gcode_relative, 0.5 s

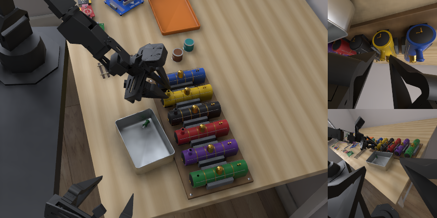R 334 -54 167, 49 79 -36, 83 -55 -6, 66. L 464 245 66, 73 -14 -66, 29 95 12, 26. Camera 373 -317 836, 9 55 -83, 100 -9 5

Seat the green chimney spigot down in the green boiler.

T2 G91 G1 X-3.3 Y-5.1 Z27.7 A-3.6 B3.9 C9.1 S22.0
